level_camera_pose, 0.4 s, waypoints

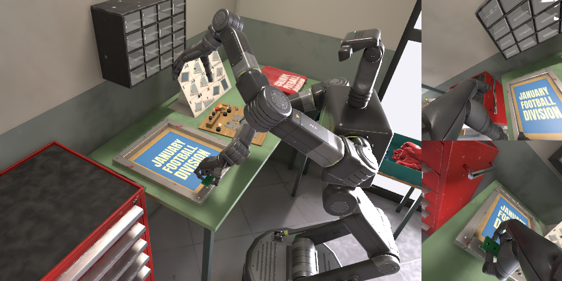R 29 910 897, 1 100 1, -87 0 50, 15, tips 17 26 107, 18 66 108, 6 45 63, -10 43 56, -22 42 51. L -35 499 991, 0 100 0, 98 0 -19, 96, tips 15 12 123, 21 -106 124, 4 -106 125, -13 -107 122, -28 -104 102. Base. Camera 975, 3 61 79, 100 -5 0
R507727474501600501413500550015t500500500i500500500m500500500r500500500l500500500 L491625498500600500598500481096t500500500i500500500m500500500r500500500l500500500 B500500500

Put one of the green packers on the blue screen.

R507729474501600500414500550000t500507497i500493497r500499500 B501500500
